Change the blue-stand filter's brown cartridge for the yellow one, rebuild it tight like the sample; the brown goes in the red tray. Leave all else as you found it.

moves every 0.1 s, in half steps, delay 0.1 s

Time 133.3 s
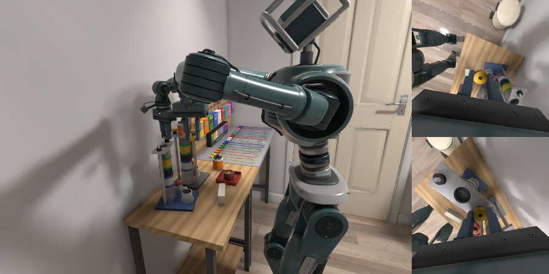C518 R451582493500600500436500576028e515513531 L483565437500600500403500525027e498509363

hold
hold
hold
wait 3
R500496500
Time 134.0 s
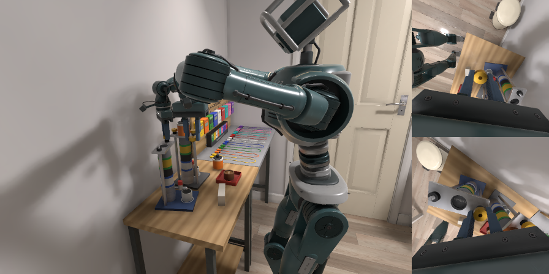C518 R451582493500600500460500592028e515512530 L483565437500600500403500525027e498509363

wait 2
R500496500500456502511
R500496500500412500500
R502500500500394500500
R500504500500392500500
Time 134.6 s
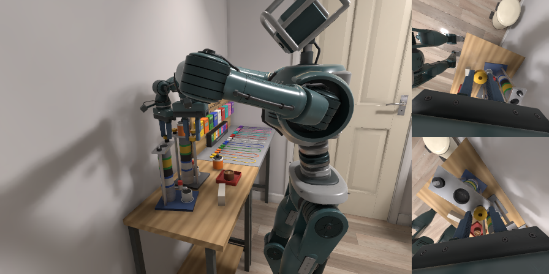C518 R451581493500600500427500569039e515513531 L484565437500600500403500525027e498509363

R500502500502390500500e498508502
R502500500502392500500
R500500500500392500500
R500502500500392498500
